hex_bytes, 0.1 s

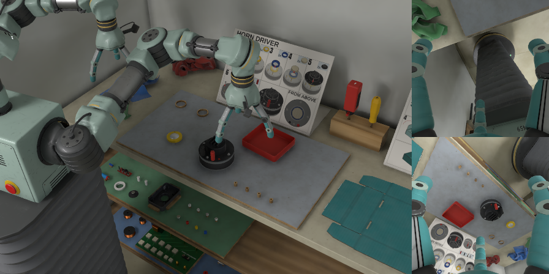R 59 864 1063, 0 100 0, -91 0 42, 142, tips 0 -82 147, 71 41 147, -71 41 147. L -333 834 1347, 0 100 0, 91 0 -42, 142, tips 0 82 147, 71 -41 147, -71 -41 147. Base. Camera 1986, -3 64 76, 100 5 0

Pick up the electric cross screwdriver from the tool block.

80080080080080080000080080080080080080080080080080080080080080080000080080080080080080080080080079B6CF883
